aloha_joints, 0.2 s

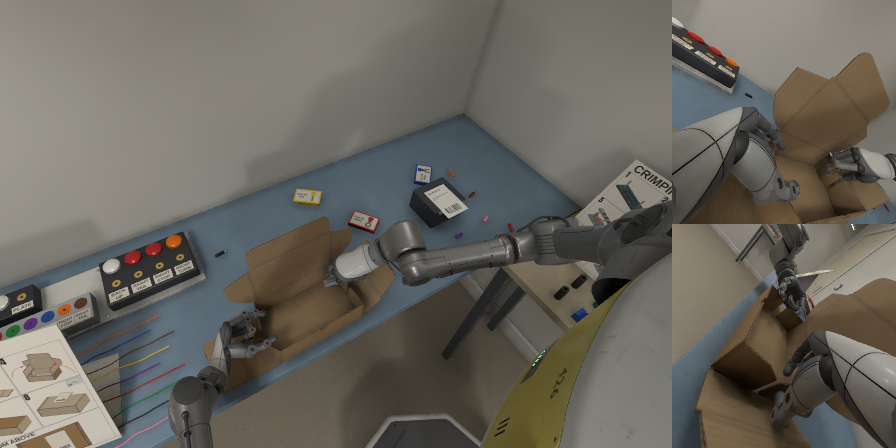R joints 13 38 -48 113 24 -44 -7, 535 -123 42, 31 0 -95, 46 88 15, 15, tips 16 29 122, 18 73 123, 7 47 79, -11 44 70. L joints 19 32 -28 82 113 -45 0, 577 96 73, -29 -93 -25, -96 29 5, 33, tips 13 -16 133, 17 -83 136, 6 -47 81, -11 -44 71. Torso joints 894. Base. Camera 224 261 927, 40 -46 -79, -74 -67 2
[0.331, 0.562, -0.494, 1.434, 1.979, -0.785, 0.006, 0.32, 0.013, -0.016, 0.133, 0.017, -0.083, 0.136, 0.006, -0.047, 0.081, -0.011, -0.044, 0.071, 0.234, 0.662, -0.838, 1.979, 0.421, -0.776, -0.120, 0.14, 0.016, 0.029, 0.122, 0.018, 0.073, 0.123, 0.007, 0.047, 0.079, -0.011, 0.044, 0.070, 0.894, 0.000, 0.000, 0.000]

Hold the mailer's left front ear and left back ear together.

[0.332, 0.557, -0.497, 1.416, 1.979, -0.791, 0.003, 0.37, 0.013, -0.015, 0.134, 0.012, -0.091, 0.135, 0.006, -0.047, 0.081, -0.010, -0.044, 0.071, 0.237, 0.663, -0.838, 1.978, 0.424, -0.778, -0.119, 0.15, 0.016, 0.029, 0.122, 0.017, 0.072, 0.123, 0.007, 0.047, 0.080, -0.011, 0.043, 0.071, 0.893, 0.000, 0.000, 0.000]
